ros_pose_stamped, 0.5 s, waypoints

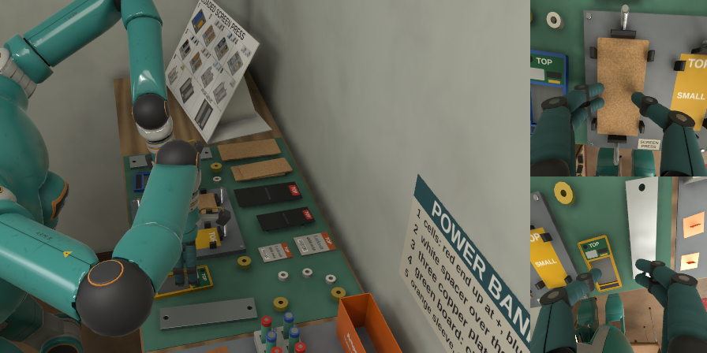R 397 -209 904, 0 0 -100, -15 -99 0, 46, tips 0 -32 146, 12 31 147, -12 31 147. L 415 59 862, 19 3 -98, 1 -100 -3, 37, tips 0 26 144, 12 -28 146, -12 -28 146. Base. Camera 331 -1036 1690, 20 79 -58, 97 -24 1
right_pose: {position: {x: 0.3968, y: -0.2088, z: 0.9040}, orientation: {x: 0.997, y: -0.077, z: 0.002, w: 0.000}}
right_gripper: {position: 0.0463}
right_thumb: {thumb_x: 0.0000, thumb_y: -0.0325, thumb_z: 0.1458}
right_index: {index_x: 0.0115, index_y: 0.0309, index_z: 0.1467}
right_middle: {middle_x: -0.0115, middle_y: 0.0309, middle_z: 0.1467}
left_pose: {position: {x: 0.4150, y: 0.0587, z: 0.8619}, orientation: {x: -0.995, y: -0.002, z: -0.095, w: 0.013}}
left_gripper: {position: 0.0368}
left_thumb: {thumb_x: 0.0000, thumb_y: 0.0263, thumb_z: 0.1443}
left_index: {index_x: 0.0115, index_y: -0.0276, index_z: 0.1459}
left_middle: {middle_x: -0.0115, middle_y: -0.0275, middle_z: 0.1459}
base: {forward: 0.0000, left: 0.0000, turn_left: 0.000}

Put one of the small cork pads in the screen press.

right_pose: {position: {x: 0.3968, y: -0.2089, z: 0.9040}, orientation: {x: 0.997, y: -0.077, z: 0.002, w: 0.000}}
right_gripper: {position: 0.0470}
right_thumb: {thumb_x: 0.0000, thumb_y: -0.0328, thumb_z: 0.1458}
right_index: {index_x: 0.0115, index_y: 0.0313, index_z: 0.1468}
right_middle: {middle_x: -0.0115, middle_y: 0.0313, middle_z: 0.1468}
left_pose: {position: {x: 0.4149, y: 0.0586, z: 0.8619}, orientation: {x: -0.995, y: -0.002, z: -0.094, w: 0.013}}
left_gripper: {position: 0.0216}
left_thumb: {thumb_x: 0.0000, thumb_y: 0.0187, thumb_z: 0.1453}
left_index: {index_x: 0.0115, index_y: -0.0187, index_z: 0.1468}
left_middle: {middle_x: -0.0115, middle_y: -0.0187, middle_z: 0.1468}
base: {forward: -0.0001, left: 0.0000, turn_left: 0.000}
